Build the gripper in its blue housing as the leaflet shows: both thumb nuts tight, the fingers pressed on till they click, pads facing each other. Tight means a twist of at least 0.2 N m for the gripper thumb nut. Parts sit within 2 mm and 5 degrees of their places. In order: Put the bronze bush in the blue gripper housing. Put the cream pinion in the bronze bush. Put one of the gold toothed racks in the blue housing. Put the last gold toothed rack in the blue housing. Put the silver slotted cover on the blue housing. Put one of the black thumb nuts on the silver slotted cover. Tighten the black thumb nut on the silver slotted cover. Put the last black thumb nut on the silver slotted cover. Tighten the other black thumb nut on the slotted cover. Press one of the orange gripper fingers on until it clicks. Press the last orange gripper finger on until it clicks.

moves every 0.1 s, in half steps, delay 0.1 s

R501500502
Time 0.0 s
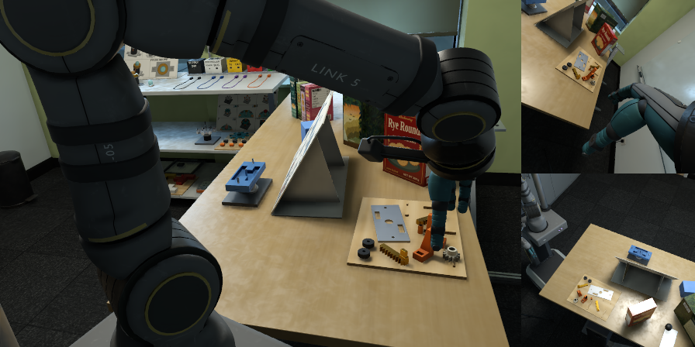C524 R552574360500600500555500583081t513490603i518589604m503590605e467501327

R501504502
R501518502e500518500
R501538502e500536500
R501556502e503552501
R501566502e504556502
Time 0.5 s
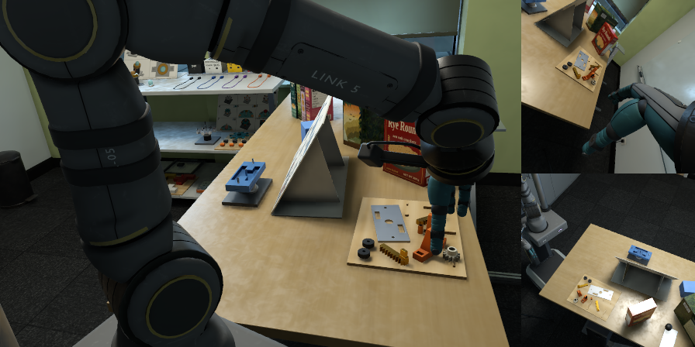C524 R552577360500600500555500583081t513490603i518589604m503590605e467503327

R502564499e503556501
R502560499e501556502
R502554499e500556500
R501544502e496556498
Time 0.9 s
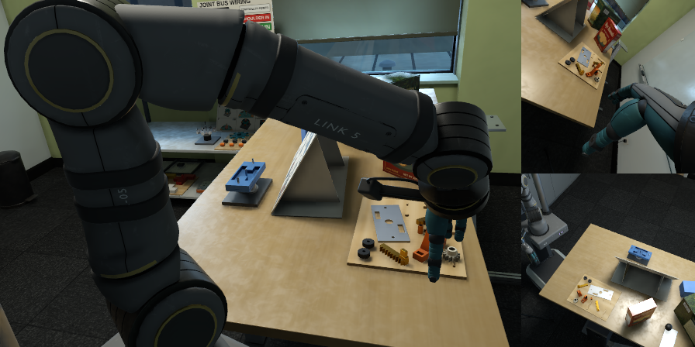C524 R552587360500600500555500583081t513490603i518589604m503590605e467512327

R501530502e496542498
R501514502
hold
hold
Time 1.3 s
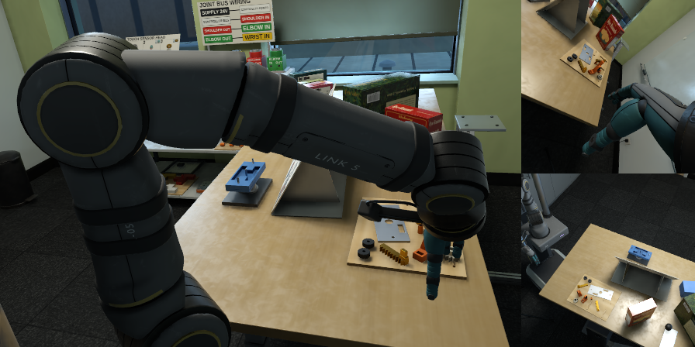C524 R552592360500600500555500583081t513490603i518589604m503590605e467519327

hold
R511506503500506500500
R525510506500514500500
R552522512500530500500
R578532520500546500500
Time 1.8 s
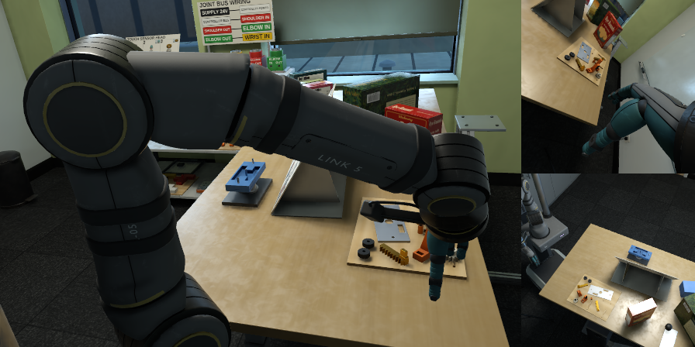C524 R554593360500600500559500581081t513490603i518589604m503590605e468519328

R606546526500564500500
R629554530500578500500
R643562533499586498500
R650564536499588498500
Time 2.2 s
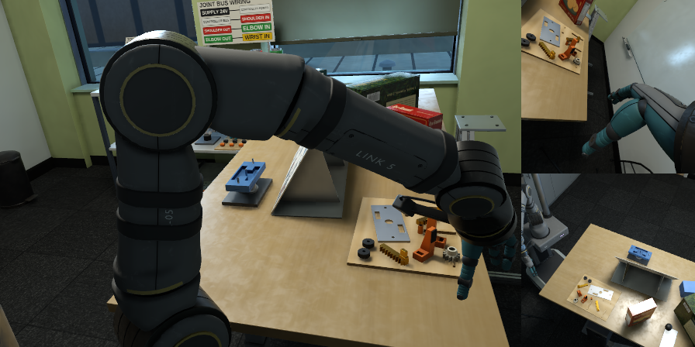C524 R570600364499600500582501557081t513490603i518589604m503590605e478520335

R643562536501584497500
R632560534500578496500
R604560527500562496500
R576558521500546496500
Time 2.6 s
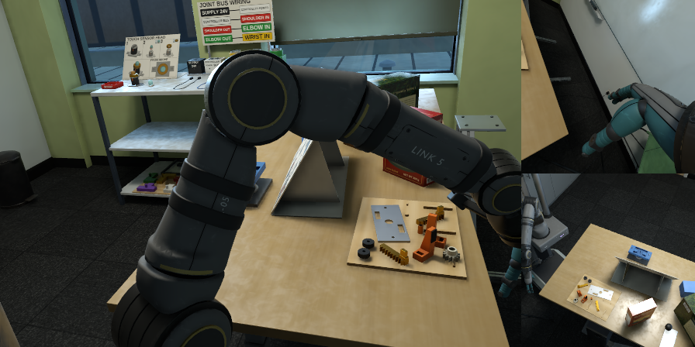C524 R592610369498600500599502515081t513490603i518589604m503590605e495528352

R545550512500528496500
R522540505
R508524502499506498500
hold
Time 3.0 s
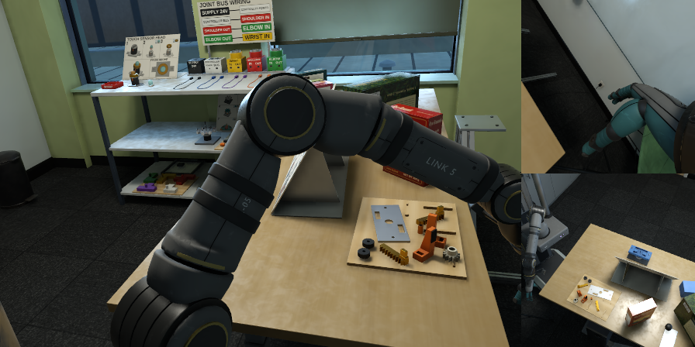C524 R599618371500600500600500499081t513490603i518589604m503590605e502537363

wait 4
Ri501500500m501500500
Ri502500500
Rm502500500
hold
hold
hold
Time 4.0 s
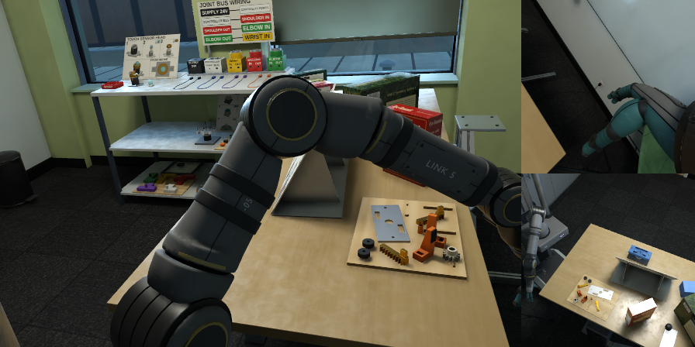C524 R600619371500600500600500498081t513490603i520589604m506590605e503538363

hold
B501500501
B507503506
B519508516
B532513529
B544518539
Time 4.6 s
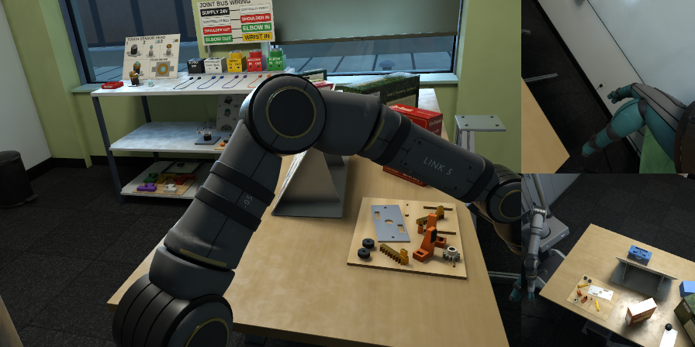C524 R599619376500600500600500500081t513490603i520589604m506590605e503538368

B552522547
B557525552
B558526553
B556525551
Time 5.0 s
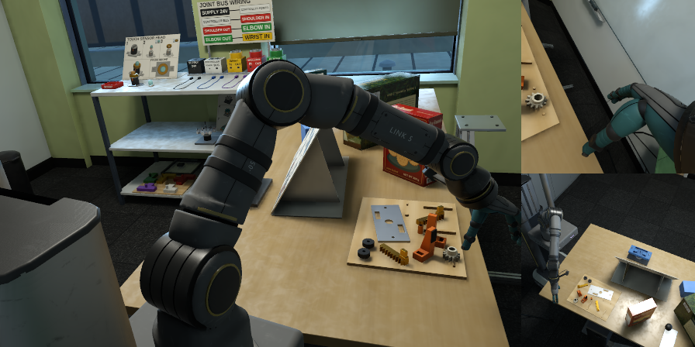C524 R595619415500600500599500513081t513490603i520589604m506590605e500538394

B550522545
B541517537
B529512526
B515506514
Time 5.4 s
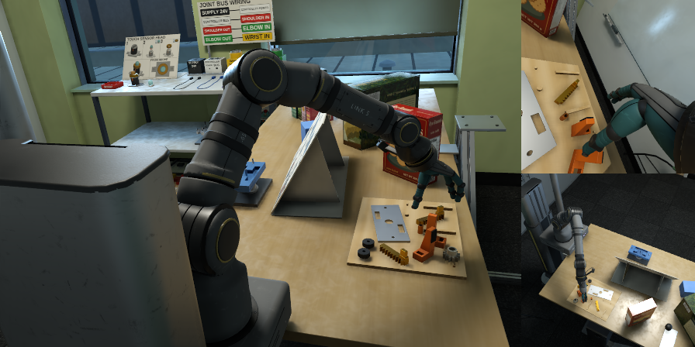C524 R585619454500600499597500526081t513490603i520589604m506590605e494538421

hold
R501498494
hold
hold
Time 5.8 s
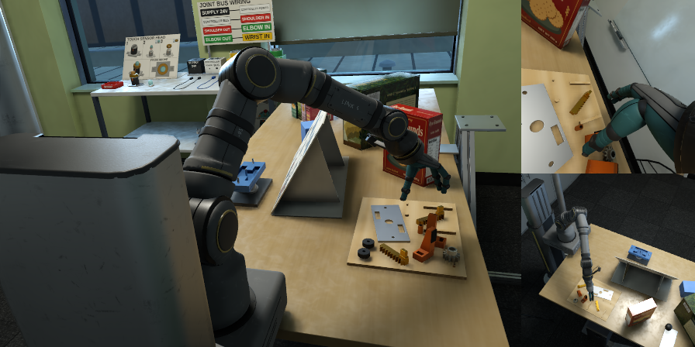C524 R582619461500600500596500528081t513490603i520589604m506590605e492538426

hold
R500508500t500501500i500497501m500499500
R500520500t500506501i500491501m500493500
R499540498t500511501i500486501m500488500
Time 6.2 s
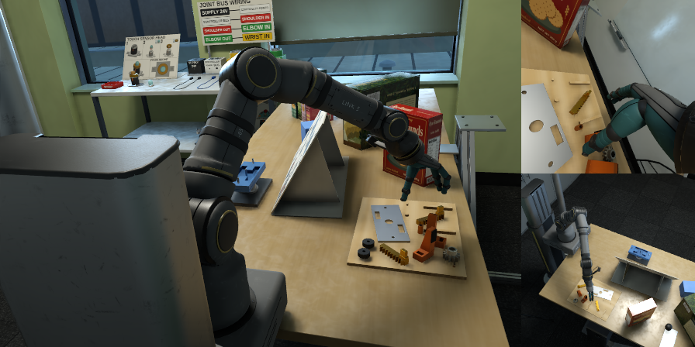C524 R582619461500600500596500528081t513490603i520587605m506589605e492538425

R501558497t500515501i500488500m500488500
R501566497t500513500i500490500m500488500
R501564497t500512500i500489500m500488500
R501550497t500512500i500489500m500488500
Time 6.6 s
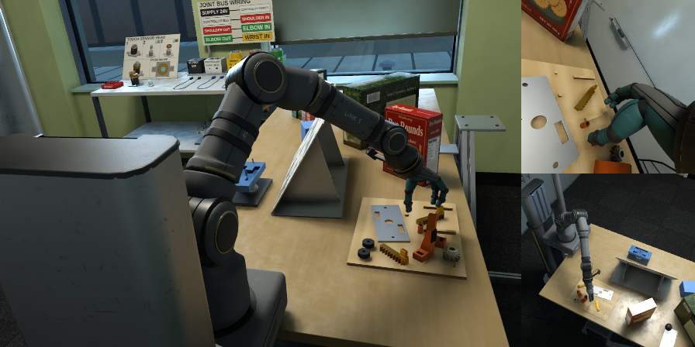C524 R582628460500600500596500528054t513506605i520572606m505574605e495540427

R500534500t500511500i500490500m500488500
R500520500t500505499i500498499m500498499
Rt501519496i499491498m500492498
Rt500502500i500498500m500497500
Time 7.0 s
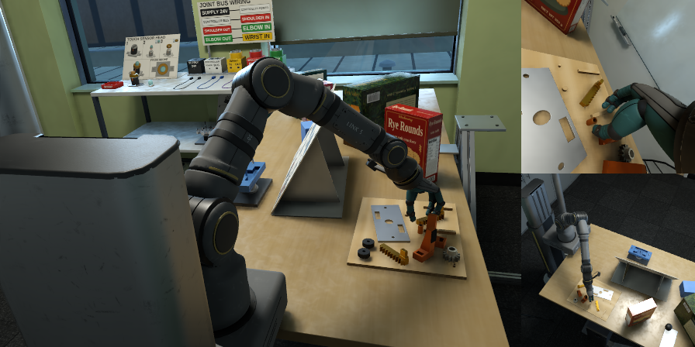C524 R582634460500600500596500528033t513517604i520562605m505563605e497543428

Rt501508498i500495499m500494499
Rt502519494i499489498m499488497
Rt500496501i501501501m500501501
hold
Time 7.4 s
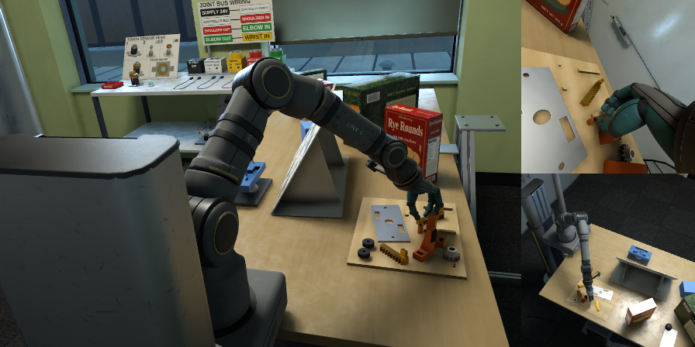C524 R582634460500600500596500528007t514533601i519552604m505553603e497543428

hold
Rt499493501i500503500
hold
hold
hold
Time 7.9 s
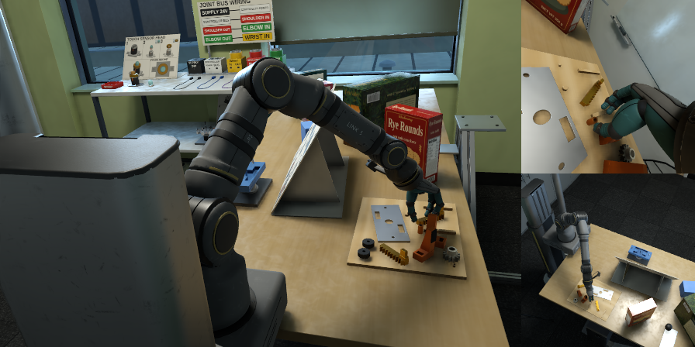C524 R582634460500600500596500528028t513519604i520559605m505560605e497543428

hold
R500508500
R499516503
R499528503500498500500
R499534503
R500532500
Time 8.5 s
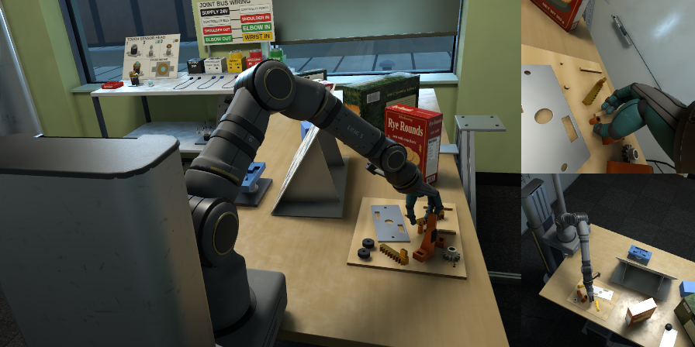C524 R582637461500600500596500528028t513519604i520559605m505560605e498544428

R500524500
hold
hold
hold
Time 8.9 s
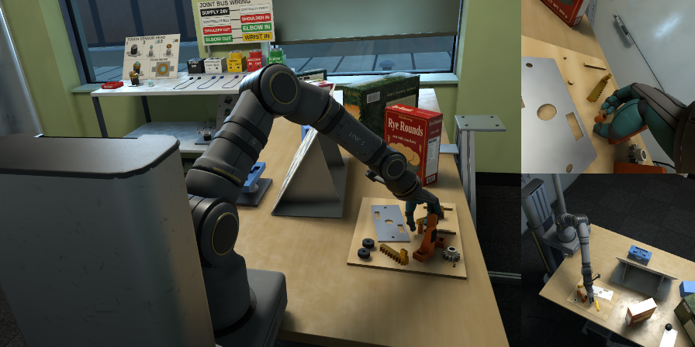C524 R582640461500600500596500529028t513519604i520559605m505560605e500546428

R500500500
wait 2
Rt500506501i499496501m498496501
hold
Rt500507501m498496501
Rt501508499i499496500m499496500
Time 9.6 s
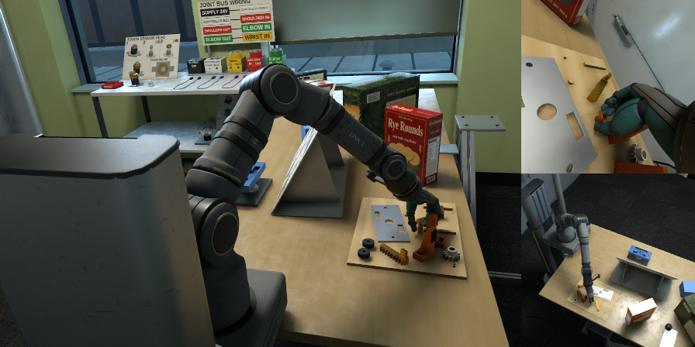C524 R582640460500600500596500529020t513524605i519556606m504557606e500546428

Rt501506499i499496500m500495500
Ri499495500m500495500
Ri499495499m500495499
Ri500495499m500494499
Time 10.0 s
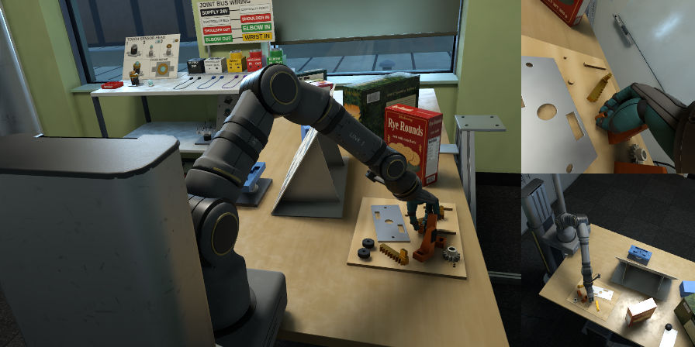C524 R582640460500600500596500529009t514530604i518552606m503551607e500546428

Rt500502500i500495498
Rt500503500i500493498
Rt500506499i500493498
Rt500507498m500499499
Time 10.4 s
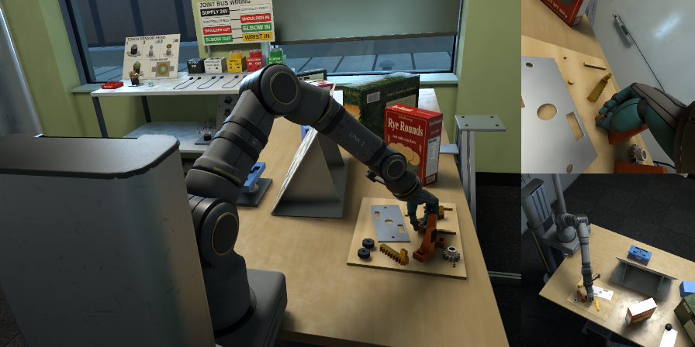C524 R582640460500600500596500529005t513529605i518547605m503547606e500546428

Rt500508498i499496499m501498499
Rm501497498
R500492500
R500478500
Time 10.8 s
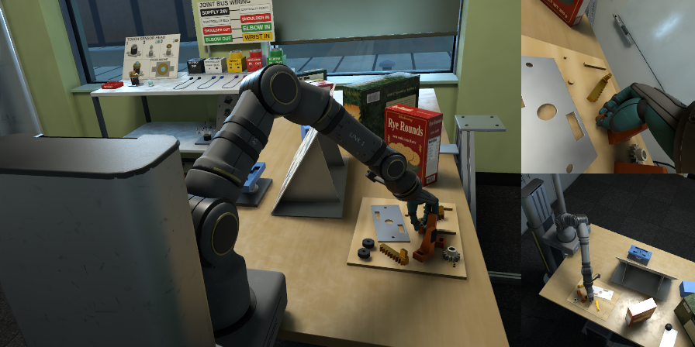C524 R582640460500600500596500529004t513530605i518547605m504547605e500546428

R500448500t499501499i500501500m499499500
R500412500m499498500
R500376500t499502498i500501500m499497500
R498346501t499503498m500496499
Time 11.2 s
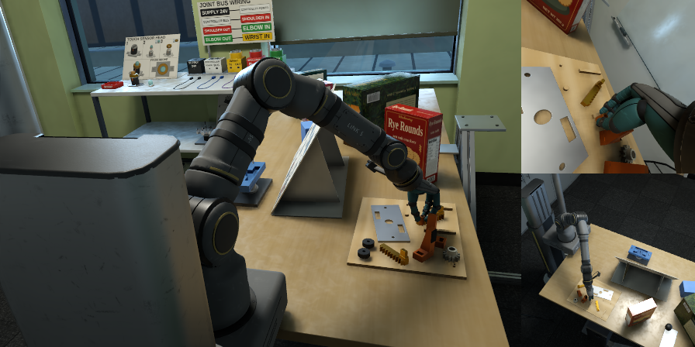C524 R582632461500600500596500529005t513530605i518549606m503546606e498543427

R488332515500496500500t500504498i500499499
R470330535500490500500t500505499i500498499m501496498
R449342562500482500500
R431356585500476500500
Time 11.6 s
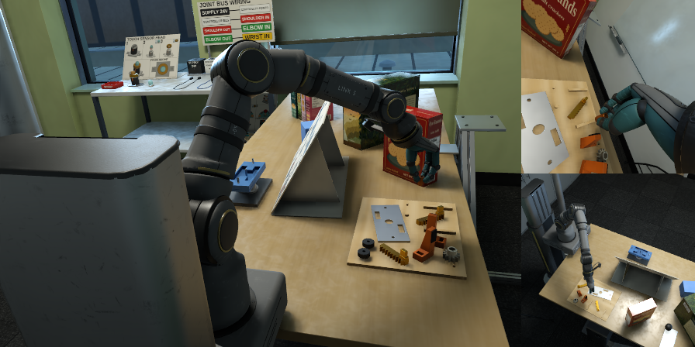C524 R580606464500600500595500532004t513530604i518549605m503545606e489534423

R419368600500472500500
R410376605500468500500
R402382608498466501500
R395390608498466501500
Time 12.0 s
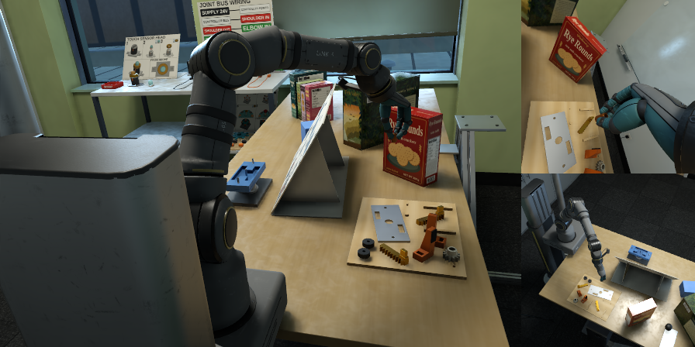C524 R567585479501600500589499546004t513530604i518549605m503545606e482530420

R388396607500466500500
R381406607501464502500
R372422605501462502500
R362444604500460500500
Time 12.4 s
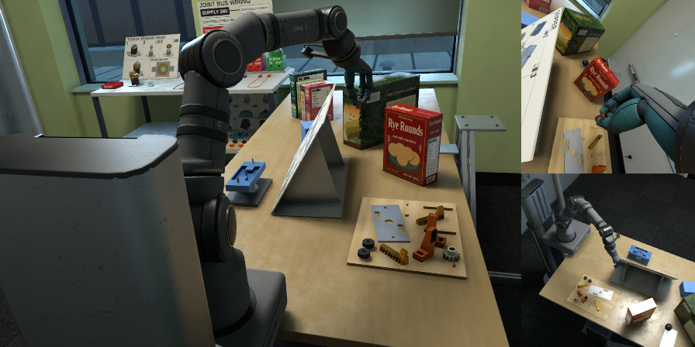C524 R549569496500600500578500562004t513530604i518549605m503545606e478529420

R354476602500460500500
R348506597500460500500e462510522
R348538592501462502500
R350564584501462502500
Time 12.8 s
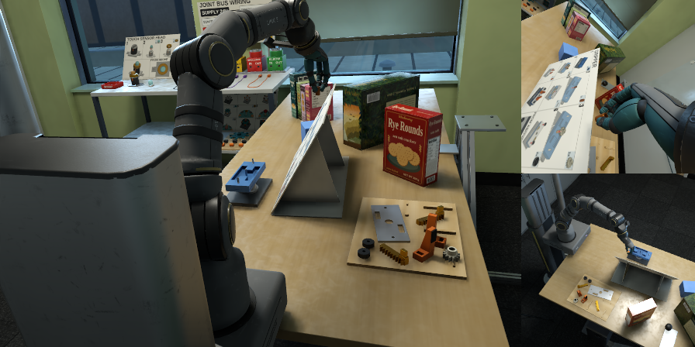C524 R527565512501600500563500577004t513530604i518549605m503545606e474530423

R357586573500464500500
R362604562500466500500
R370618552500470500500
R376628547501472502500
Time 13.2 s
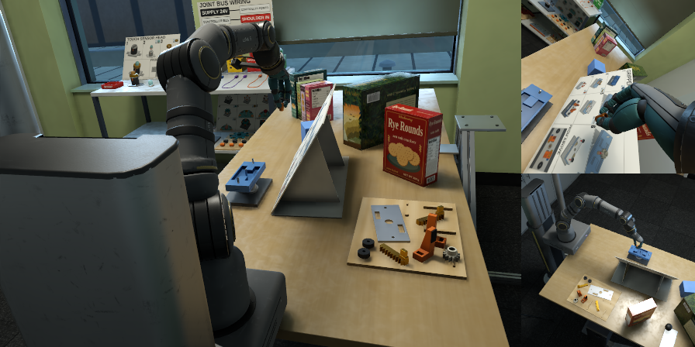C524 R504579524501600500547500588004t513530604i518549605m503545606e467532426

R383632540501474502500
R390632535500474500500
R406622530500478500500
R425610523500482500500
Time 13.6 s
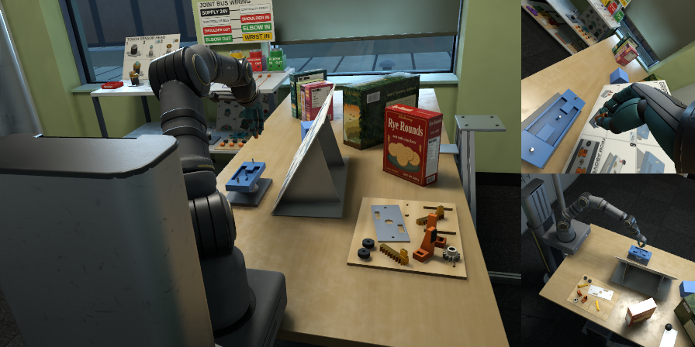C524 R485599531501600500534500594004t513530604i518549605m503545606e462536429

R451588516501488502500
R475564509
R489540502
hold
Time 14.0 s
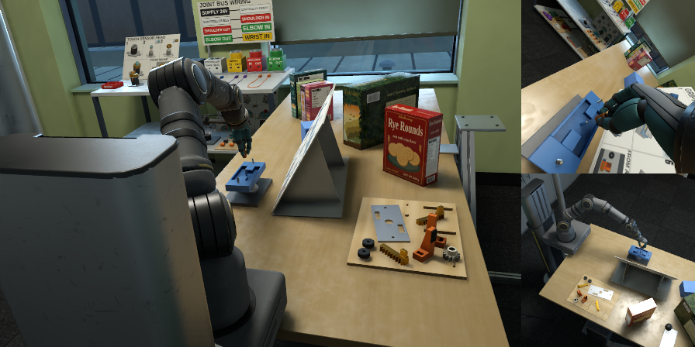C524 R477613533500600500527500596004t513530604i518549605m503545606e459541434

R502508499
hold
hold
hold
hold
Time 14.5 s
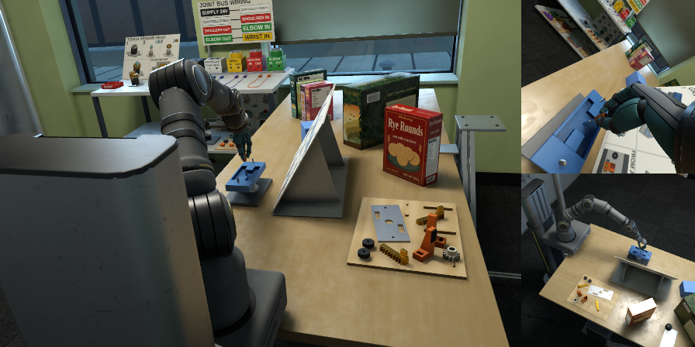C524 R477615533500600500527500596004t513530604i518549605m503545606e459541435

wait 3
R502504499
R500510500501500502500
R501520502504500502500
R501526502505500504500
R501526502
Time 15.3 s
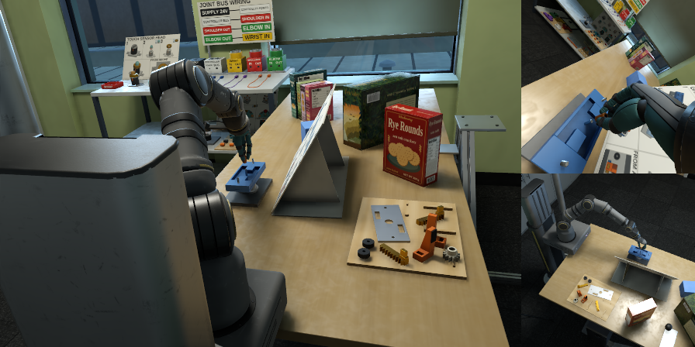C524 R477617533499600501527499596004t513530604i518549605m503545606e460542435

R503522501504500502500
hold
R502506499
hold
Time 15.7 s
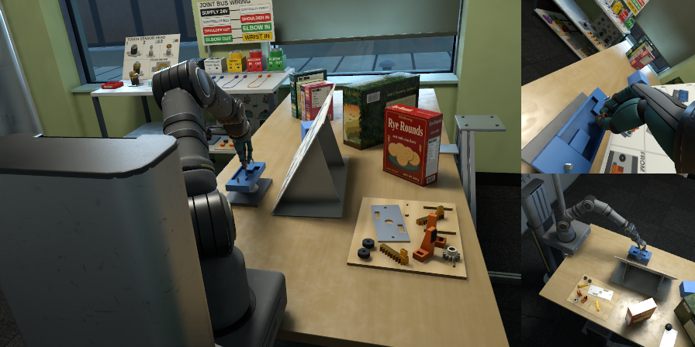C524 R477620534498600503527498596004t513530604i518549605m503545606e460542436

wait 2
R502500499
R502502499
R503506501
R503508501
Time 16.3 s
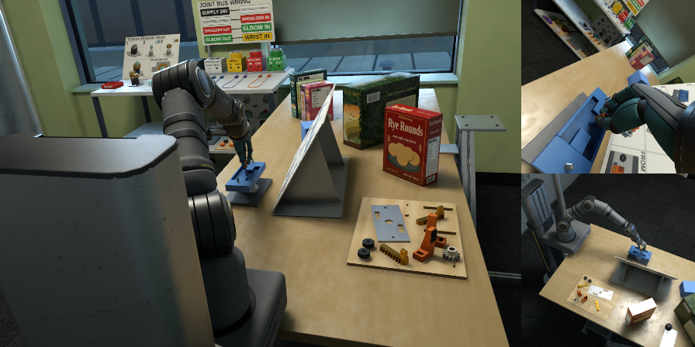C524 R476621533498600503527497596004t513530604i518549605m503545606e460542436

R501508502
R500506500
R500506500
R502506499
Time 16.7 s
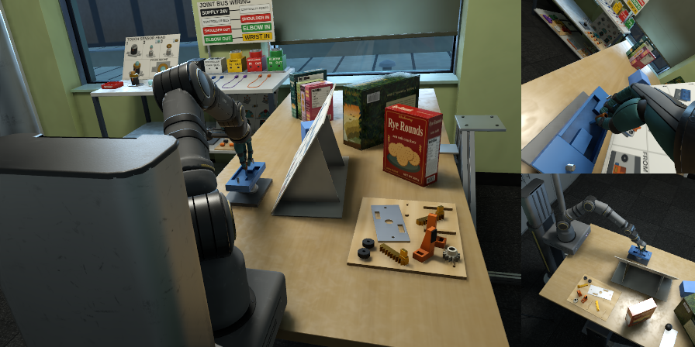C524 R477622534498600503527498596004t513530604i518549605m503545606e460543436

R502508499
R502510499
R502512499
R502512499
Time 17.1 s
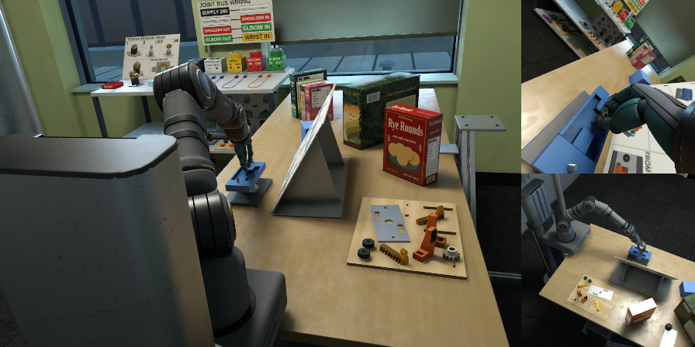C524 R477623534498600503527497596004t513530604i518549605m503545606e460543437

R502512499
R500512500
R500512500
R500512500
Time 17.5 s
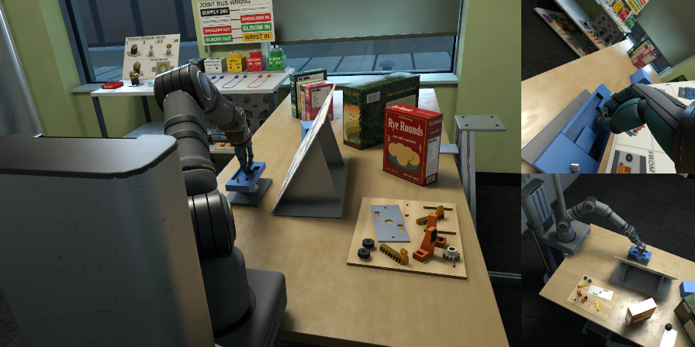C524 R477626534498600503527498596004t513530604i518549605m503545606e460544437

R502512499
R502512499
R502510499
hold
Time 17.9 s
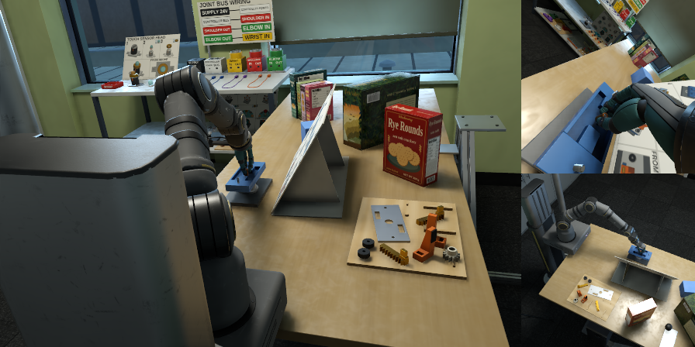C524 R477628534498600503527497596004t513530604i518549605m503545605e460545438

hold
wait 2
Rt499500500i500499500m500501500
Rt500499500i500499500m500499500
Ri500501500m500501500
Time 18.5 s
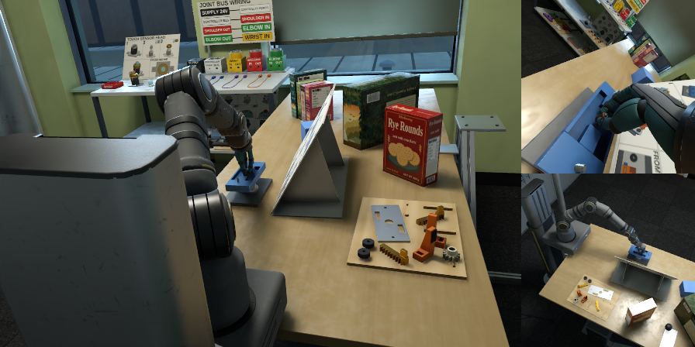C524 R477628534498600503527497596004t513530604i518549605m503545606e460545438

Rt500499500i500502500m500501500
Rt500498500i500503500m500503500
Rt500497500i500503500m499503500
Rt500496500i500504500m500507500
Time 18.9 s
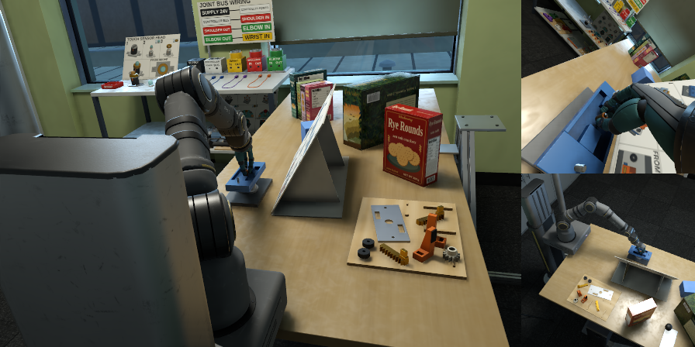C524 R477628534498600503527498596008t513528605i518551605m503547606e460545438

Ri501503500m501507500
Rm502505500
Ri502501500
Rm501501500
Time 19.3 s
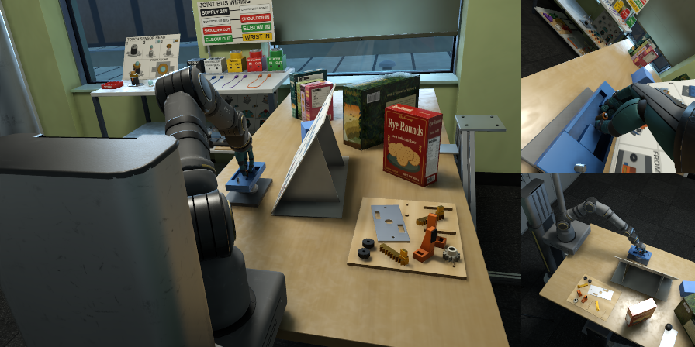C524 R477628534498600503527498596017t513525605i519554605m504554606e460545438

hold
hold
R500486500t500495500i500505500m501505500
R502466499t500492500i500507500m501507500
R504428500
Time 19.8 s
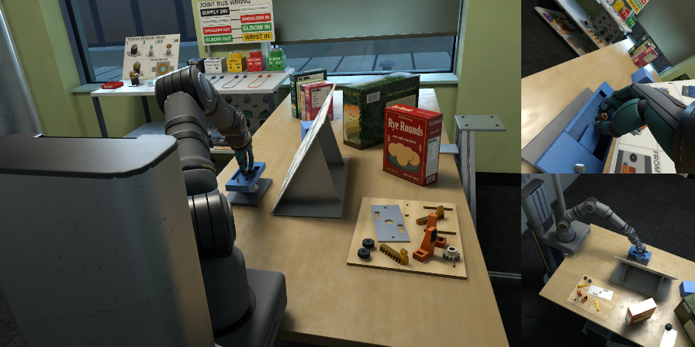C524 R477627534498600503527498596022t513522605i520557605m505557606e460545438

R510394496
R532368487500502500500
R561354476500504500500
R591352465500506500500e530450450
